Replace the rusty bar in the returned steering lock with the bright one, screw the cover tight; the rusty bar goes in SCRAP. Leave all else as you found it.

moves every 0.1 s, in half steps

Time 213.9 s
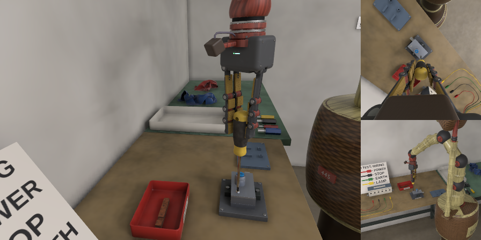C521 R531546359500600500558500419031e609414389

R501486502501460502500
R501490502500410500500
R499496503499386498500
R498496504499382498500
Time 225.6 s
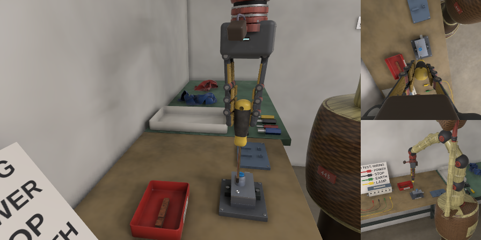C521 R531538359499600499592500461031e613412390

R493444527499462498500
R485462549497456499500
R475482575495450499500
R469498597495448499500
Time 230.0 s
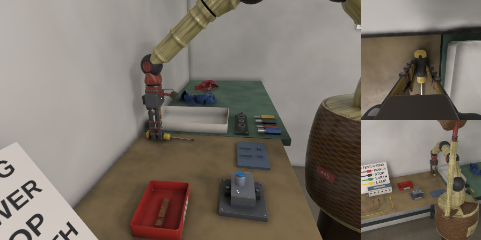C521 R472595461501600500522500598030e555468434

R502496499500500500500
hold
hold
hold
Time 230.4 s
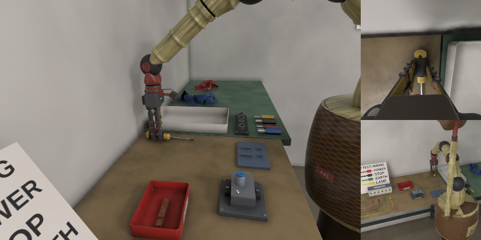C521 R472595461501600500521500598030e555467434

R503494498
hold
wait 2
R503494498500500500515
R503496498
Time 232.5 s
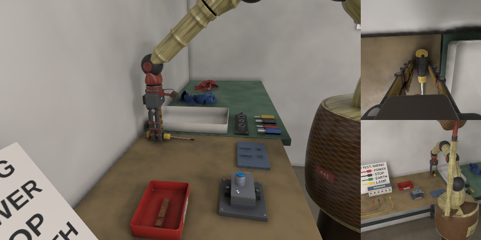C521 R473595461500600500521500598045e556467434

R503488498
R502474496
R503458498
R502438499
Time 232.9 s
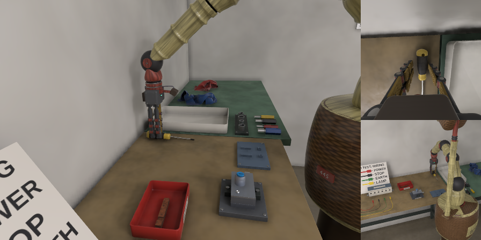C521 R473590461500600500521500598045e557464433

R502422499
R502408499
R502400499500500500519
R502404499
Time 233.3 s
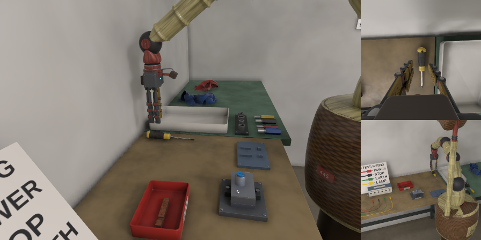C521 R473573461500600500521500598045e561454432

R502416499
R502438499
R502456499
R503474498
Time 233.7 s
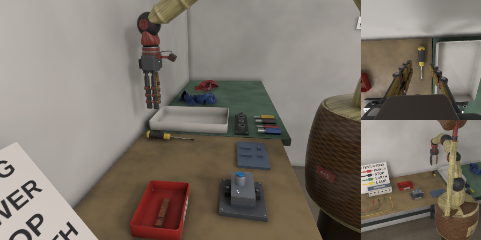C521 R473559461500600500521500598055e564447431

hold
R502494499
hold
hold
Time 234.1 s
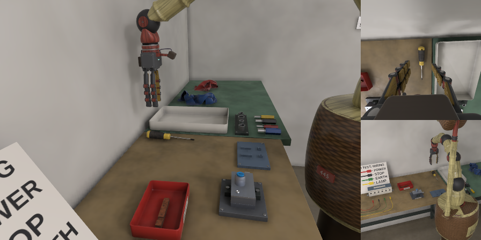C521 R472558461500600500521500598064e565447431

hold
hold
hold
hold
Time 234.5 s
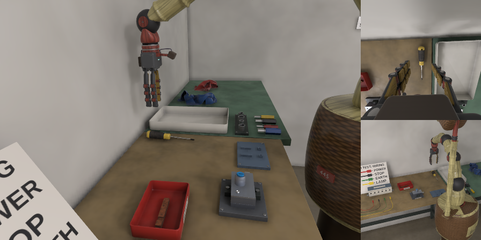C521 R472558461500600500521500598064e565447431

hold
hold
hold
hold
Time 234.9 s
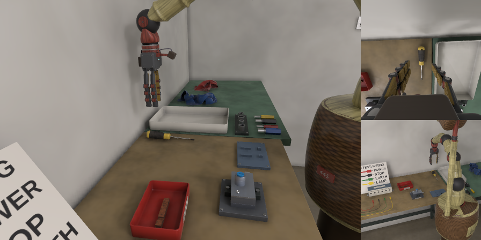C521 R472558461500600500521500598064e565447431

done
